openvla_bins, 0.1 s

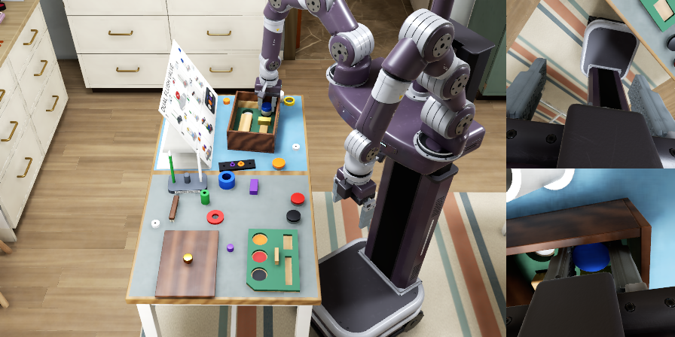R 52 -237 2108, -3 65 76, 99 12 -6, 39. L 251 105 1415, 1 71 71, -54 -59 60, 94. Base. Camera 2190, 0 -71 -70

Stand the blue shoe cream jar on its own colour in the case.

128 129 129 128 128 128 88 128 128 128 128 128 128 255 128 128 128
